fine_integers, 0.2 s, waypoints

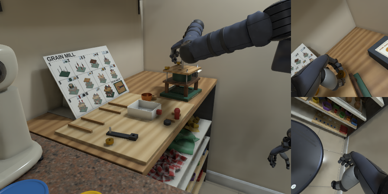R 96 -290 487, -37 0 -93, 93 0 -37, 60, tips 15 9 125, 21 84 126, 4 85 125, -12 85 122, -28 87 109. L 643 16 1072, 0 -1 -100, -96 -26 0, 22, tips 14 -27 124, 24 -64 126, 6 -64 125, -10 -40 65, -21 -39 59. Camera -155 956 1308, 71 -61 -35, -65 -76 -1
9568,-29049,48749,-20133,-20105,3854,6033,1505,924,12451,2097,8438,12565,406,8474,12541,-1244,8489,12169,-2753,8668,10941,64295,1569,107156,24882,-19017,139,2236,1428,-2662,12446,2389,-6437,12588,647,-6359,12523,-959,-3966,6482,-2131,-3897,5862

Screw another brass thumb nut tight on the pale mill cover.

9585,-29028,48764,-20137,-20106,3862,6013,1515,898,12452,2097,8372,12559,404,8418,12538,-1247,8536,12170,-2747,8655,10943,64336,1687,107107,21685,-22668,-60,503,1786,-4621,11841,2283,-5634,12232,547,-5837,12169,-966,-4025,6244,-2084,-3956,5626
